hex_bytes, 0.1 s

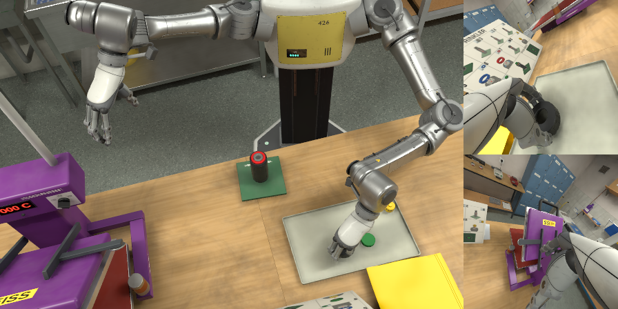R -364 817 654, 0 100 0, -54 0 -84, 104, tips 9 -10 133, 25 112 135, 7 113 135, -11 113 131. L 180 1289 504, 0 100 0, 68 0 73, 59, tips 12 -13 134, 27 -88 135, 7 -88 135, -11 -45 64. Camera 1321, -10 83 55, 99 12 0

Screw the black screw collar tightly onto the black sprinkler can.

8008008008008008000008008008008008008008008008008008008008688077668017FF7C790E8008008008008008008008008008007F57E7
